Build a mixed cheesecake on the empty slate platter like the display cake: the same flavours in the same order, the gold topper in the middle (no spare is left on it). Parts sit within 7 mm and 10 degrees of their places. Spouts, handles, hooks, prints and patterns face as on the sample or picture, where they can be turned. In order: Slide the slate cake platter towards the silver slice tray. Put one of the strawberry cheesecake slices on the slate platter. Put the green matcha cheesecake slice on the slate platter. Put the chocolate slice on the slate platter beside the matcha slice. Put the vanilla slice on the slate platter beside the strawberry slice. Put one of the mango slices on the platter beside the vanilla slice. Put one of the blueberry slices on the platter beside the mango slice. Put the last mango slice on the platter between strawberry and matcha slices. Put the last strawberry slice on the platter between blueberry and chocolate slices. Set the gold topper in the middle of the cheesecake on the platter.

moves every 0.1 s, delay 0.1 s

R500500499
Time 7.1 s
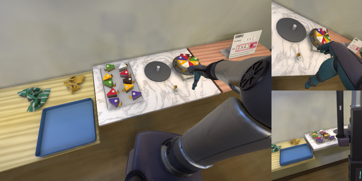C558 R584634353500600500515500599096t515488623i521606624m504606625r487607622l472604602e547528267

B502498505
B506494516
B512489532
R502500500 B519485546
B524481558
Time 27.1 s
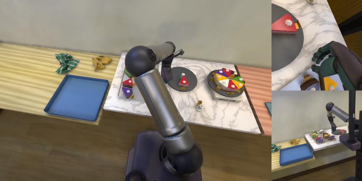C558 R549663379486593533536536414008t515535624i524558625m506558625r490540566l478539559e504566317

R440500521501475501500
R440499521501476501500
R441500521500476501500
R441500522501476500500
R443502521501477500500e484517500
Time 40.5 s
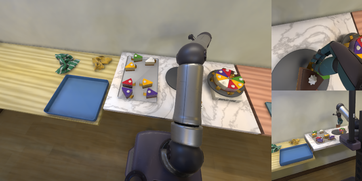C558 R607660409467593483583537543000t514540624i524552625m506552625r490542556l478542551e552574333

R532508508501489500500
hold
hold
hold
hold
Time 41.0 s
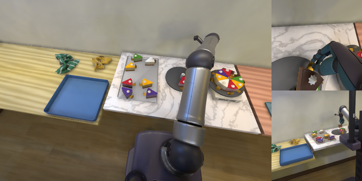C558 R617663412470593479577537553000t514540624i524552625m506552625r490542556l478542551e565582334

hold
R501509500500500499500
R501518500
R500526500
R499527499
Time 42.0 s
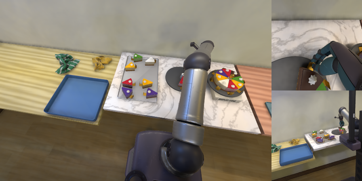C558 R616675411471593480577536553000t514540624i524552625m506552625r490542556l478542551e564587336

R498502498t500499500i500501500m500501500r500499500
Rt500497500i500503500m500503500r500499500
Ri500504500m500504500
hold
Ri500503500m500502500r500500501l500499501
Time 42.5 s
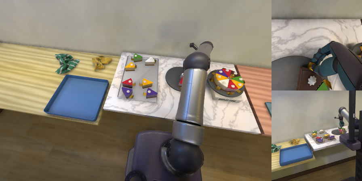C558 R616676411471593480577536553004t514536624i523555625m506556625r490542556l478542551e564587336

Rt501500500m500501500r500498503l501497503
Rm500501500r500499506l501497504
R500493499500500499500i500501500r500499504l501499505
R499483499l500500503
R491473502501501500500r500500502
R478469507502502501500r500500502l500500502
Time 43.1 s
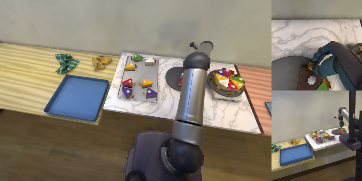C558 R616674411471593479577535553007t515536624i523558625m506557625r490540561l478539556e563586336

R462471514503503502500r500500502
R450477519503504503500r500500502
R441484523504504503500r500500502l501500502
R438490524504504503500r500500502
R436494525504505503500
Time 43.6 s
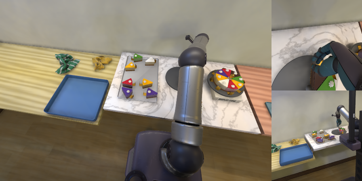C558 R601664417468593484578536551007t515536624i523558625m506558625r490540565l478539559e555580335

R436497525504505503500
R435499525505505504500
R436499525505505504500
R436499525505505503500e470512504
R436500525505504503500e470516505
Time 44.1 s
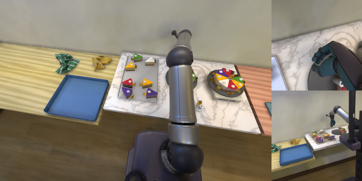C558 R575663428463593492580536548007t515536624i523558625m506558625r490540566l479539560e543580336

R438503524505504503500
R442506522505504503500
R451511518504504502500
R463516513503503502500
R476516508
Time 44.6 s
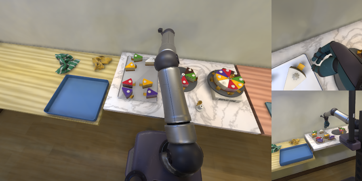C558 R551665438460591500582536545007t515536624i523558625m506558625r490540566l479539560e533587338

R488510504
hold
hold
hold
hold
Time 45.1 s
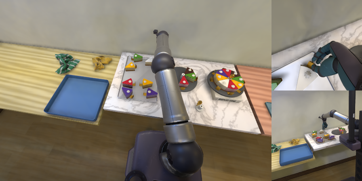C558 R545669441459591502582536545007t515536624i523558625m506558625r490540566l479539560e531591339

R501508499501501501500
R502516499
R502522498
R502522498
R501517499
R501512499t500504500i500496500m501496500
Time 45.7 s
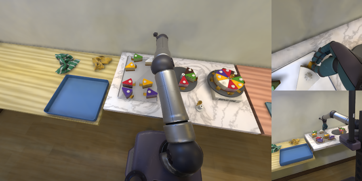C558 R545675441458591503582537544007t515536624i523558625m506558625r490540566l479539560e531594340

R501507499
R501504499t500504500i500495500m500496500
Rt500499500i500495500m499500500
Rt501506498i499498499m499498499l500500499
Rt501514495i499497498m500496498r500500497l500500497
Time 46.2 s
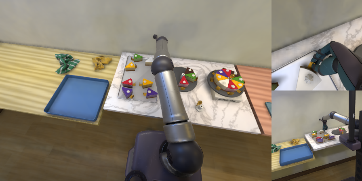C558 R545678441458591503582537544001t515537625i524553626m506554625r490540566l479539560e531596340

Rt502519493i498495497m500493497
Rr500500497l501500497
Rt502516494i499493497m499492496r500500497l501501498
R501493498l501501498
R501481498r500500497l500500498
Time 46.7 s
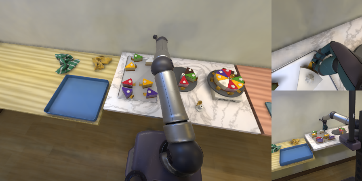C558 R545679441458591503582536544000t515540624i523553625m506553625r490540562l479540556e531596340

R501467497500497500500
R502454494500492500500i498494498r500501497l500500498
R504454489500486500500
R506461486500481500500
R507473484500477500500r500501498l500501498
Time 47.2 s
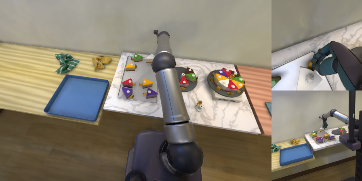C558 R545667439458591500579536550000t515540624i523553625m506553625r490541558l479540553e531588338

R507484483499475501500
R506491483499474501500
R506495483500474501500t501515494r499502499l500501499
R506497483500474500500
R506498483500474500500
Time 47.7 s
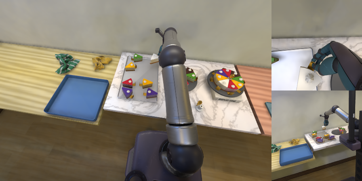C558 R548660433460591486558537573000t515540624i523553625m506553625r490542556l478541551e537577334

R506498483500474500500
R506499483500474501500
R506498483500474501500
R506499482500474501500
R506498482500474500500e514496497
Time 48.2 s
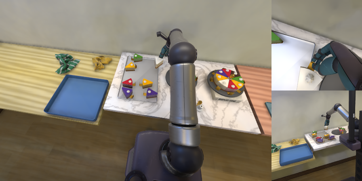C558 R550660426468591473528537589000t515540624i523553625m506553625r490543555l478542550e544573333

R505499482500474500500
R505499482500474500500
R505499482500474501500
R506499482500474501500
R506499482500474500500
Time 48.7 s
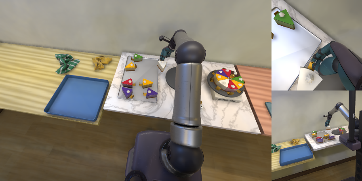C558 R552660419480591463495537593000t515540624i523553625m506553625r490543555l478542550e550571331

R505499482500474500500
R505498482500474500500
R505498482500474500500
R505498481500474501500
R505499481500474501500
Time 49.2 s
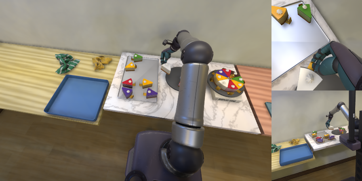C558 R555660412494591458462537585000t515540624i523553625m506553625r490543555l478542550e556571330

R505499481500475500500
R505499481500475500500
R505499481500474500500
R505499481500474500500
R505499481500474500500
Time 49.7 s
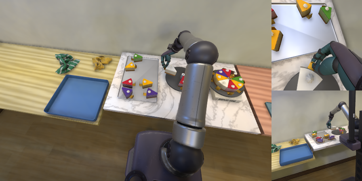C558 R557660405509591459434536566000t515540624i523553625m506553625r490543555l478542550e559570329

R505498481500474500500
R505498481499474500500
R505499481499474500500
R505499481500475500500
R505499480500475501500
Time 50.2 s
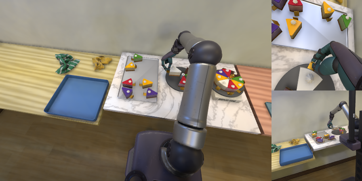C558 R560660398523591465415536538000t515540624i523553625m506553625r490543555l478542550e561569328

R505499480500475500500
R505499480500474500500
R505499480500474500500
R505499480500474500500e496493496
R506499480499474500500
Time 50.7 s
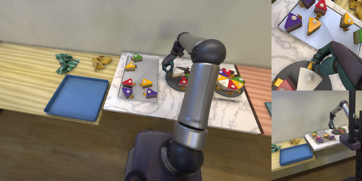C558 R562660391533591476407536506000t515540624i523553625m506553625r490543555l478542550e562566326

R505498480499474500500
R506499480500474500500
R506499480500474500500
R506499479500475500500
R506500480500475500500
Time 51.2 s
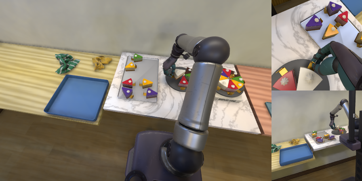C558 R565660383540591489411536472000t515540624i523553625m506553625r490543555l478542550e561562323

R506501481500476500500
R505504483500479500500
R504507486500483500500
R503507490500488500500
R502505494
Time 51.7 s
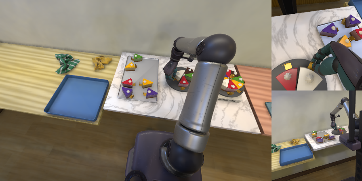C558 R567661377541591502424535446000t515540624i523553625m506553625r490543555l478542550e561558320

hold
hold
hold
hold
R500509499500500499500
R501519499
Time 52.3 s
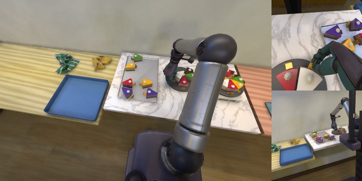C558 R567663376541591504427535441000t515540624i523553625m506553625r490543555l478542550e561558320

R501527499
R502528500
R503524501
R504518501
R504512501501500500500
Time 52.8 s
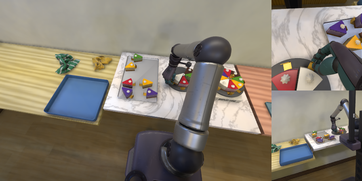C558 R568672376541591504427536441000t515540624i523553625m506553625r490543555l478542550e562563324

R504508501t501511496i499495498m500494497
Rt500504499i500498499m500498499
R502502500t500499500i500501500m500501500
Rt500498500i500503500m500503500
hold
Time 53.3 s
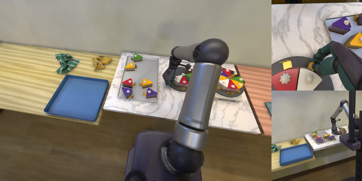C558 R569676377541591504427536441000t515539624i524554625m506554625r490543555l478542550e563565325

R500500499
Ri500502500r500499501l500500501
Rt500499500m500501500r500498504l500498504
Rt500498500l501497504
R500493499r500499506l501499503
R499482499l501500502
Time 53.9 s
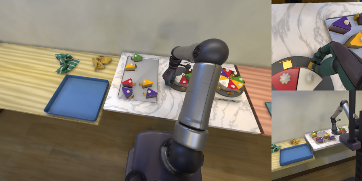C558 R569676377542591504427536441005t515537624i523557625m506557625r490541559l478540554e563565325

R492472500499504500500r500500504
R479468501498510500500l500500502
R465470502498516500500r500500502
R455476503497520500500r500500502l500500502
R449484503497523500500
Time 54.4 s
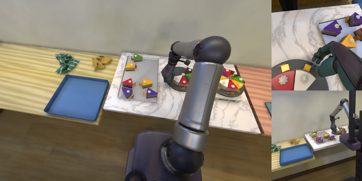C558 R564667377542591500423535447007t515536624i523557625m506557625r490541564l478540557e560561323

R447490503496524500500r500499501l501500502
R446495503496524500500e478503506
R446498503496524500500
R447499503497525501500l500499501
R447499502497525501500
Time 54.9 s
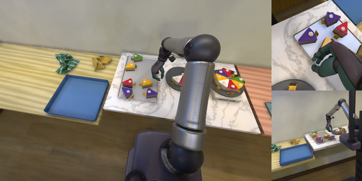C558 R542663378539590482410534473007t515536624i523557625m506557625r490540566l479540559e552561324

R447499502497525501500
R447500502497524502500
R449502502497524502500
R452506502497523502500
R459511501497520502500
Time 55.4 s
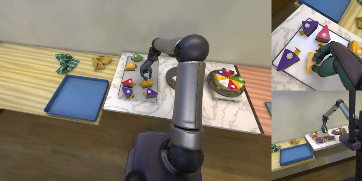C558 R521663379529589466405532504007t515536624i523557625m506557625r490540566l478539560e545562326

R468516501498515501500
R479516500499510501500
R489511500
R496505499
hold
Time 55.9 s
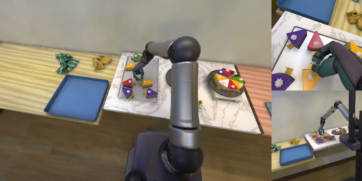C558 R508668379520589458408531522007t515536624i523557625m506557625r490540566l478539560e541565328

hold
hold
R501508499501501500500
R501516499
R501522499
R501522499
